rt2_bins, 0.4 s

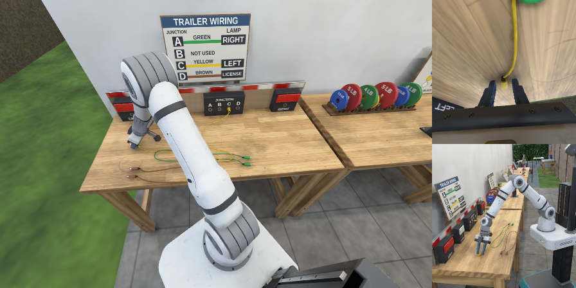R 685 105 19, 38 36 -85, -69 73 0, 32. Base. Head -37 49. Camera -13 103 656, 53 -39 -75, -60 -80 0

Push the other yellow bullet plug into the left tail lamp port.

0 128 128 126 128 128 130 255 128 128 128 128 128
